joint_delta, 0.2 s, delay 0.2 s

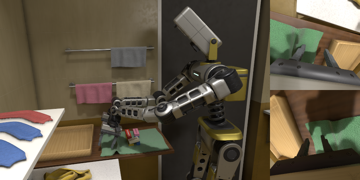R joints 48 -2 -18 48 9 -72 -84, 642 -122 36, 38 6 -92, -91 -14 -39, 40. L joints 60 -1 -64 44 35 -71 -39, 618 43 38, 36 5 -93, 92 14 36, 63. Torso joints 487. Base. Camera 455 1019 571, -1 -97 -23, -100 2 -3

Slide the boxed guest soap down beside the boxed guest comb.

R389529511751487363511500 L490519522618545360531521
